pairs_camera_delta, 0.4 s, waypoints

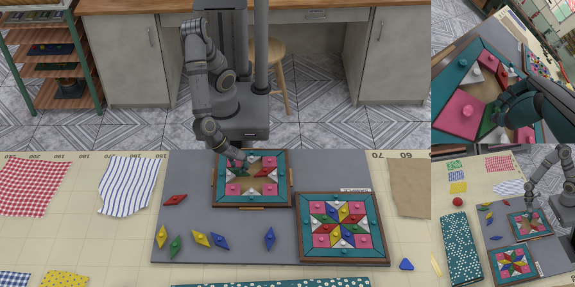R 80 88 1641, 7 70 71, 94 20 -28, 8, tips 12 29 105, 20 49 106, 5 50 105. Base. Camera 1270, -7 -70 -71

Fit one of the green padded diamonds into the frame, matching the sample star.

position x=+0 y=+1 z=+1 rotation rx=+0.0 ry=+0.3 rz=+0.4 grip=+1 thumb thumb_x=+0 thumb_y=-1 thumb_z=+0 index index_x=+0 index_y=+1 index_z=+0 middle middle_x=+0 middle_y=+1 middle_z=+0 | base forward=+0 left=+0 turn_left=+0.0
